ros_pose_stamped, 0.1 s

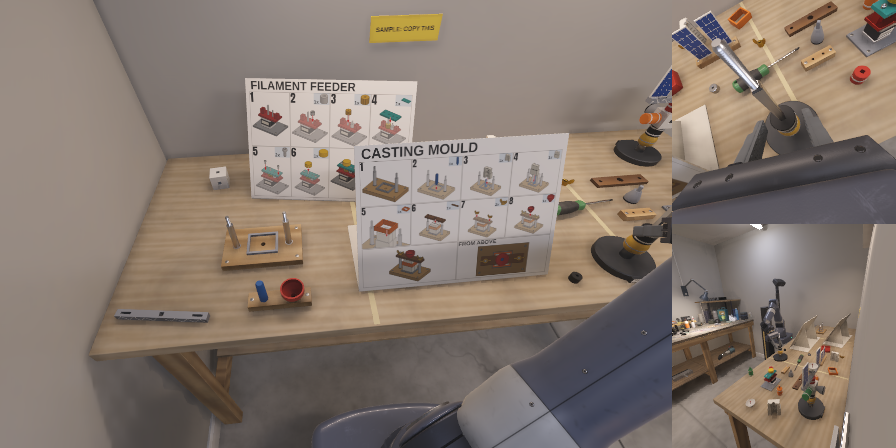R 405 -544 1009, 66 -13 -74, -19 -98 0, 52. Base. Head -5 47. Camera 20 144 1510, 68 -6 -73, -9 -100 0
pose: {position: {x: 0.4051, y: -0.5443, z: 1.0087}, orientation: {x: 0.929, y: -0.091, z: 0.356, w: 0.033}}
gripper: {position: 0.0522}
base: {forward: 0.0000, left: 0.0000, turn_left: 0.000}
head: {pan: -0.087, tilt: 0.820}

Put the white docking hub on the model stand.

pose: {position: {x: 0.3829, y: -0.5410, z: 1.0347}, orientation: {x: 0.929, y: -0.091, z: 0.356, w: 0.033}}
base: {forward: 0.0000, left: 0.0002, turn_left: 0.000}
head: {pan: -0.086, tilt: 0.820}
